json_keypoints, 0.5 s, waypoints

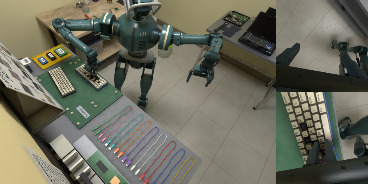R 268 -280 860, -9 -16 -98, -87 48 0, 16. L 322 472 1068, 0 0 -100, 0 -100 0, 110. Base. Camera 1074 210 1825, -60 -8 -80, -24 97 8
{"right": {"points": [279.2, -261.5, 978.2, 284.0, -288.8, 860.1, 252.8, -271.5, 860.2]}, "left": {"points": [321.7, 471.8, 1188.5, 321.6, 406.8, 1068.5, 321.7, 536.8, 1068.5]}, "base": [0.0, 0.0, 0.000]}

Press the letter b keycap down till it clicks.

{"right": {"points": [279.8, -261.4, 976.9, 277.5, -285.0, 858.9, 260.0, -275.3, 859.0]}, "left": {"points": [321.8, 471.7, 1188.6, 321.8, 406.7, 1068.6, 321.8, 536.7, 1068.6]}}
